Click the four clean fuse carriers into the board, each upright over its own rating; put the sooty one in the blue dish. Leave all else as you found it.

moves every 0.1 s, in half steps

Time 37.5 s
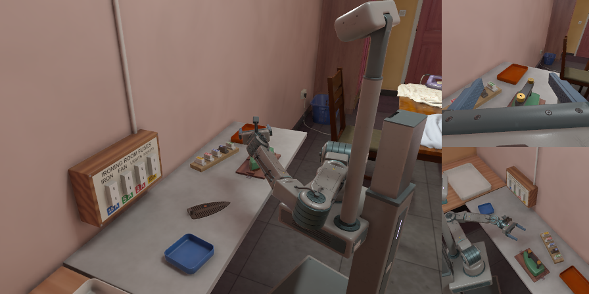C525 R536638588505508600599486496110e564646448

hold
Re498510499
hold
hold
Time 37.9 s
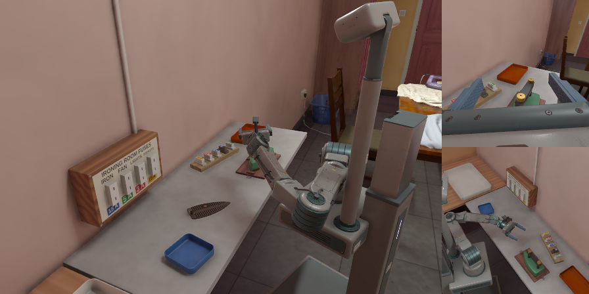C525 R536638588505508600599486496110e564648448

hold
R502500501
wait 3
B501500503
B506500515
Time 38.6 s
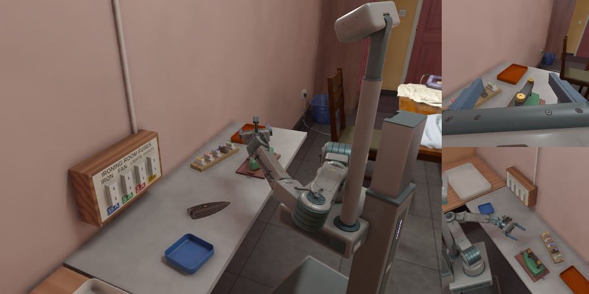C525 R536638588505508600599486496110e564647448

B513500532
B519501550
R498500499 B523501561
R499500497 B526502566
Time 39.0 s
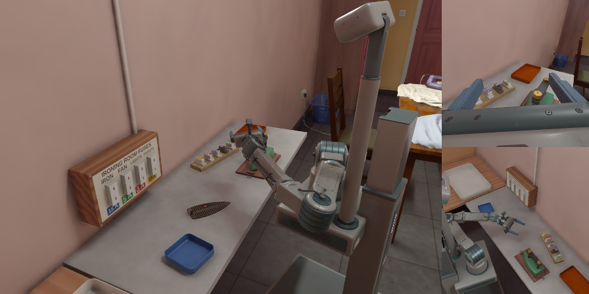C525 R522638581492508599599486509110e569647446

B526502565
B524501559
B520501548
B514501535
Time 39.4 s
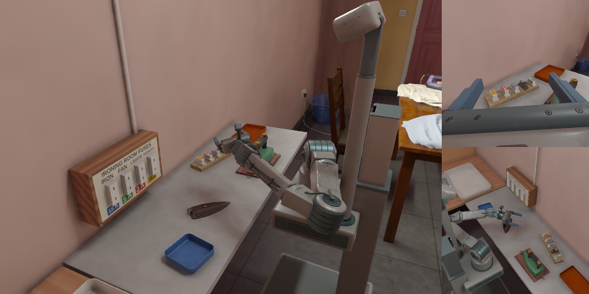C525 R505638569474508596595486527110e575648444

B507500519
R501500503
hold
R501500503
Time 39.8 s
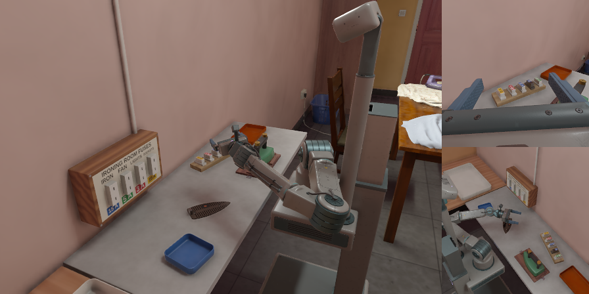C525 R502638567471508595594486530110e576647444

hold
hold
R500500500500500500460
R499500502500500500460
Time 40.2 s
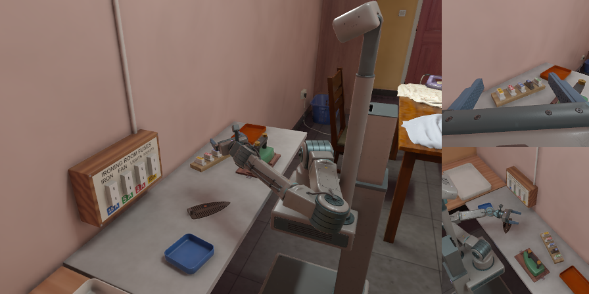C525 R503638567471508595594486530095e576647444

R496502505498500499460
R481510515494498498468
R461522532486496498500
R433540559477492495500
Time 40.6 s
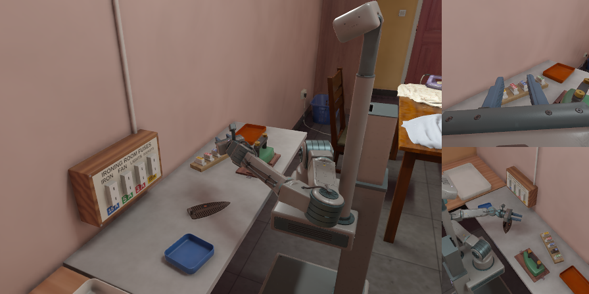C525 R498641570470513595594487532038e570640446

R410554581471488493500
R400566592466486494500
R399572594466484494500
R409572591469482492500
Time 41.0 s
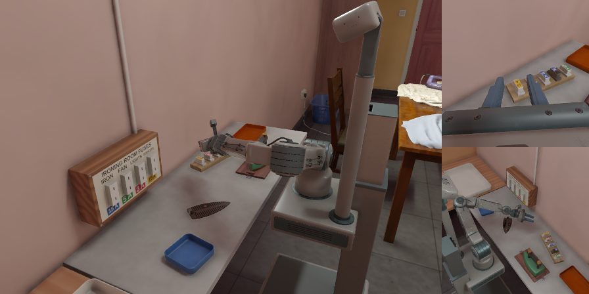C525 R477655589463536586590490543038e543607467

R420570586471482491500
R436564576471482491500
R452560567473480492500
R471554558474480490500
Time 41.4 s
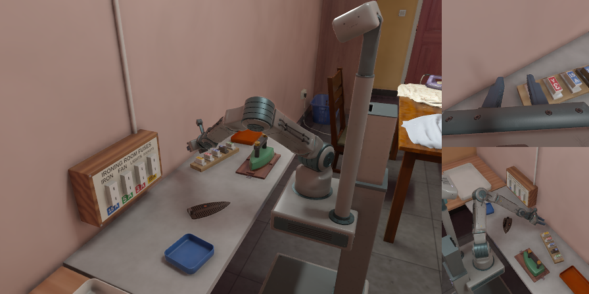C525 R463669606456555571583494555038e528587503

R489550549473480487500
R507542538473480485500
R523532528473480485500
R534524517476482484500
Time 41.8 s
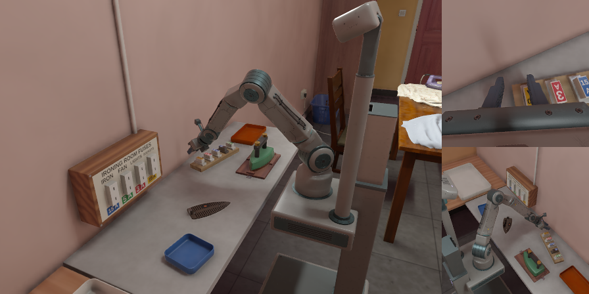C525 R464679615454572553574498567038e531574537

R541514511478484485500
R534508504483488486500
R523502501490494491500
R509504497
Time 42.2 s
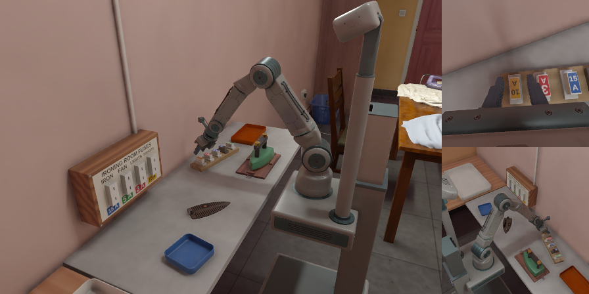C525 R470680616458581540568500573038e541568554

R503502499
R502502501498500499500
hold
hold
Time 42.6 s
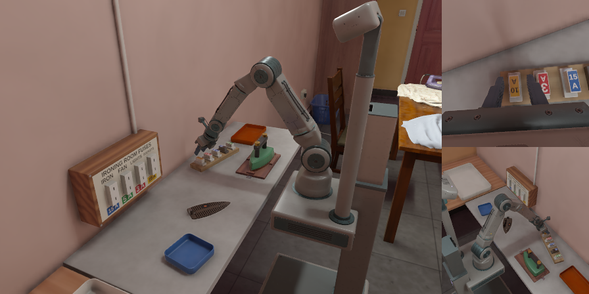C525 R471681616458582539568500573038e542568555

R499504497
R499512497
R499530496
R499542496
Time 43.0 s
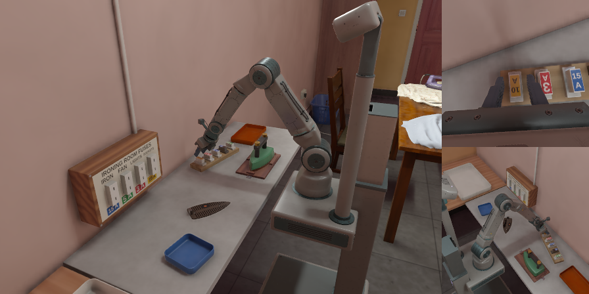C525 R471684615458582539568500573038e540569555

R499542497
R500532500
R502520501
hold
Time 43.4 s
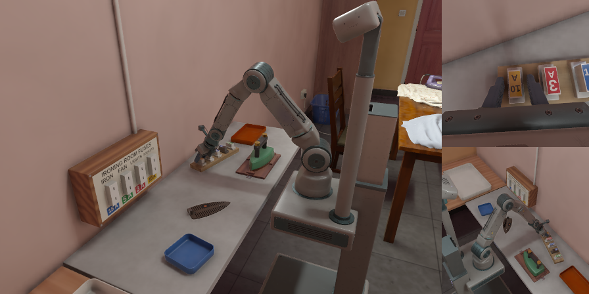C525 R471691615458582539568500573038e535573556

hold
R501500498498500499462
hold
hold
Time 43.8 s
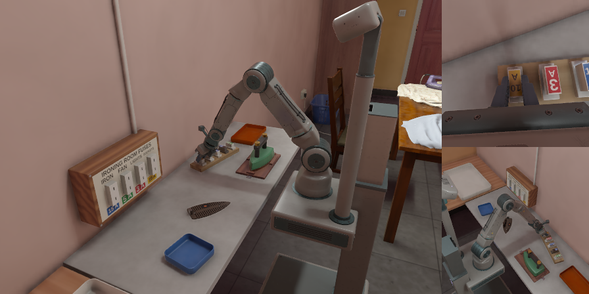C525 R471691615458582538568500573019e535573556

hold
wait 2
R500492500
R500480500
R500462500
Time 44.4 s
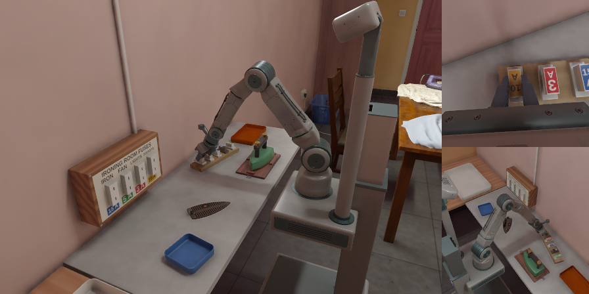C525 R471688615458582538568500573019e536572556

R501448498
R497452489496504505500
R493464477492512512500
R485476455483524522500
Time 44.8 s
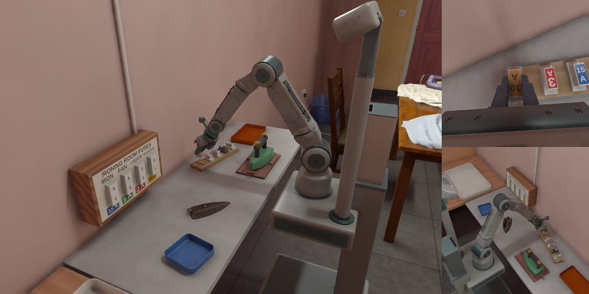C525 R470679611455581537572508568019e543567554

R477482434473534531500
R471482420465544537500
R469482411460552542500
R466478408455556544500
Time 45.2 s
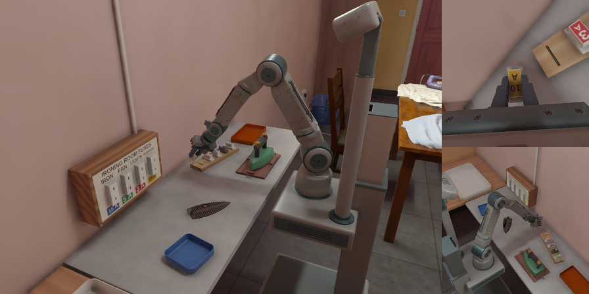C525 R463675593445576533583546532019e546564546

R466476408450558545500
R468474408448560545500
R468472408446560544500
R471472407444562545500e513494471
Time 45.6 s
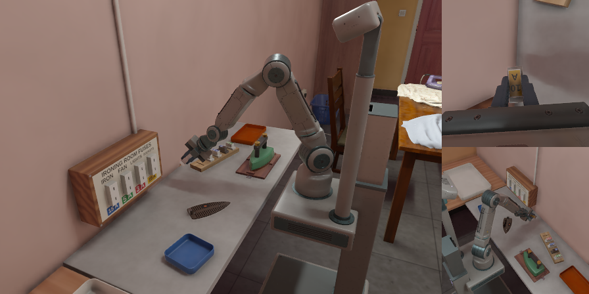C525 R456670573435569532563573473019e549563537

R473472407442562545500
R475468406438562543500
R476468404436560543500
R479466405436560543500
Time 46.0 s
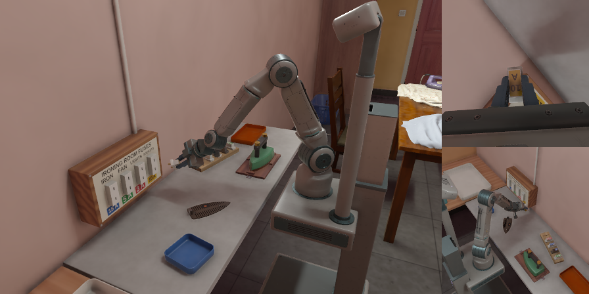C525 R451663552429561534514560421019e551561531

R484464405434560542500
R488464406435558540500
R487468414439552535500
R482474436452540527500
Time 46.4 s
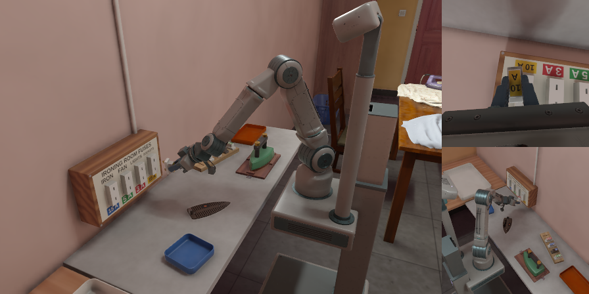C525 R448656532427558536466515407019e553561526

R479482460465528518500
R481490481480516510500
R484494497492506506500
R491498503
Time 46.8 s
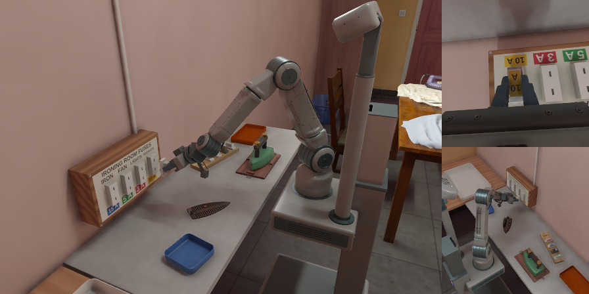C525 R444654529427557537455500411019e552562524

hold
hold
R500498500
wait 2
R498500499
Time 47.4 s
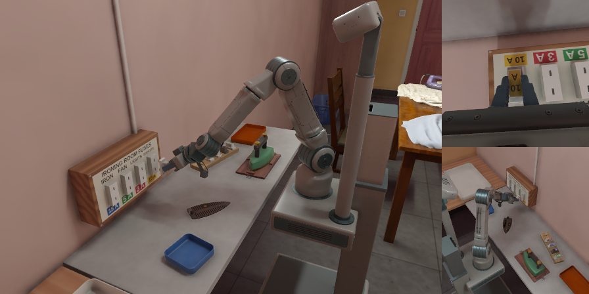C525 R444653529426557537455500411019e551562524

R496500501500502500500
R491500503
R486500506
R483500507
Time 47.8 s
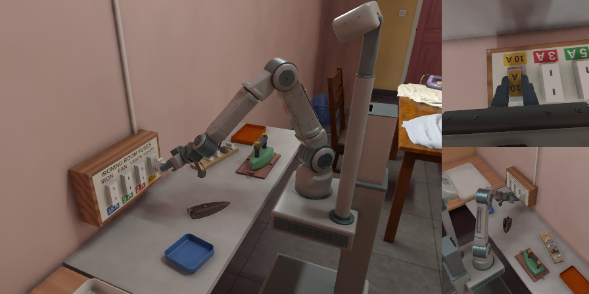C525 R441654530427557537455500411019e550563524

R482500509
R485500508
R487498507
R492498504
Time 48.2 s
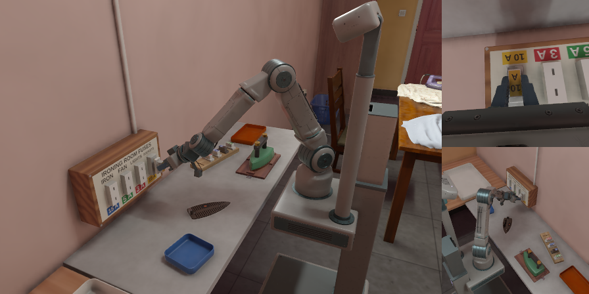C525 R438654531427557537454500411019e548564524

R495498503500500500500
hold
hold
hold
R490500505
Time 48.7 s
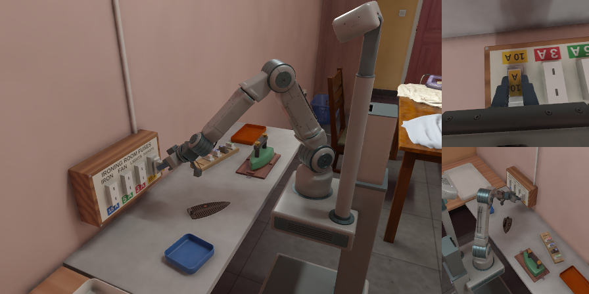C525 R438654531427558537454500411019e547564524

R482502509501500503500
R477502512
R475504513
R476504511501498503500
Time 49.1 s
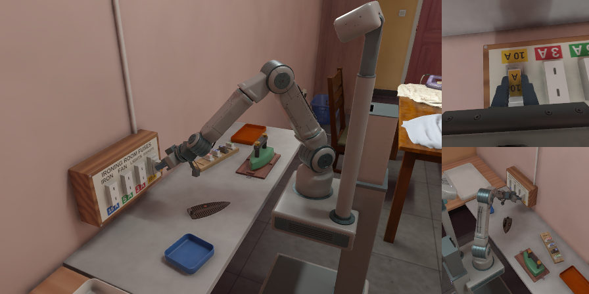C525 R436654532427557537455500411019e546565524

R473504512
R472504514
R470504516
hold
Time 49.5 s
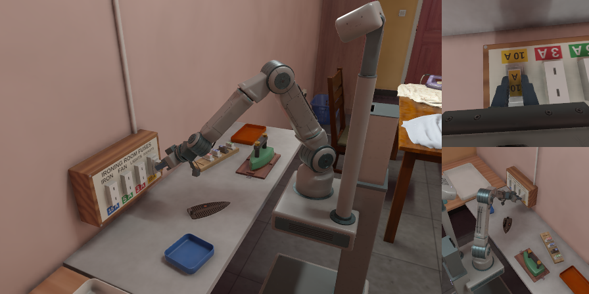C525 R436654532427557537455500411019e546565524

hold
R477504512
R487502508501502503500
R497500503500502500500
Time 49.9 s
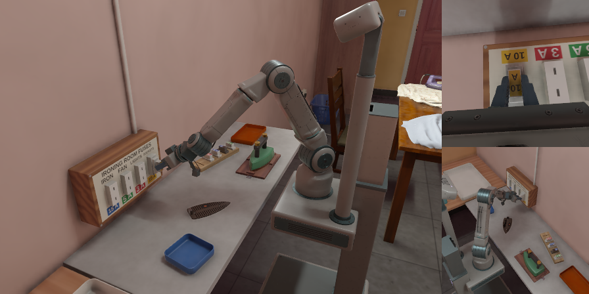C525 R436654532427557537455500411019e546565525

R504500501
R504500499
hold
R504498501500500500500
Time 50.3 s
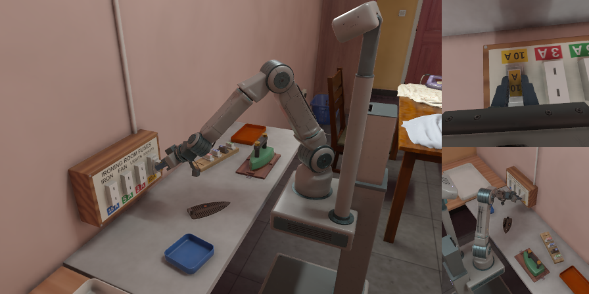C525 R436654532427557537455500411019e546565525

R504498499
R504500499500500500519
hold
hold
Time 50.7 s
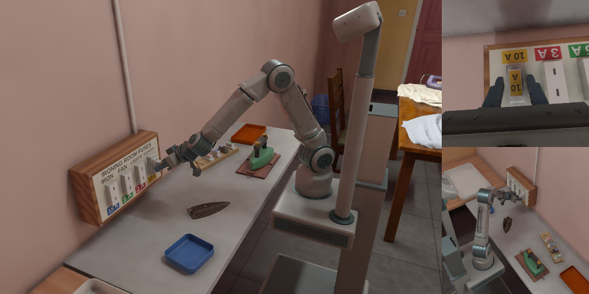C525 R437654532427557537455500411038e547565525

hold
R502500501
R507500498
R515500492
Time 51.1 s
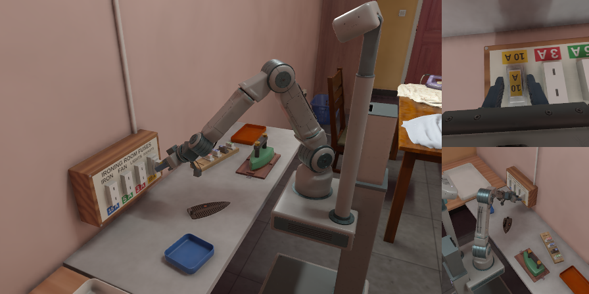C525 R438654531427557537455500411038e547564525

R532500485
R545498478
R538498480
R522500490
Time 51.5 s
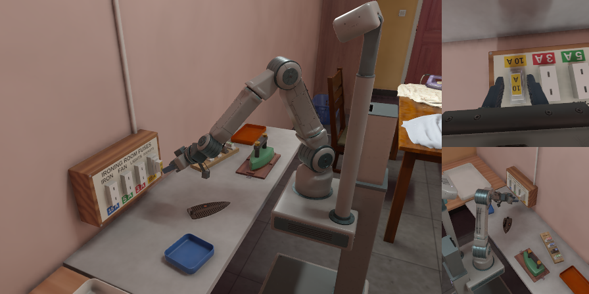C525 R446654528427557537455500411038e552562524

R509502497498502499500
R503502503496504501500
R504508520487514502500
R510516541473526506500
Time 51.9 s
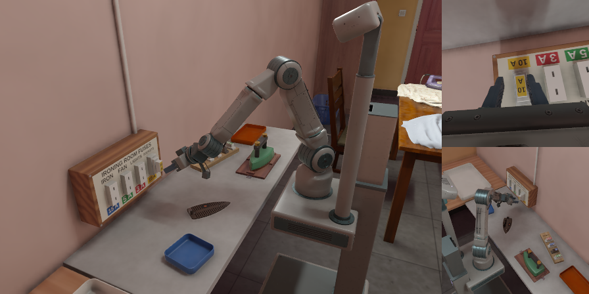C525 R447655530429559538448493415038e552562525

R516522568455542511500
R522528589439558514500
R526532605431570518500
R530534610430576522500
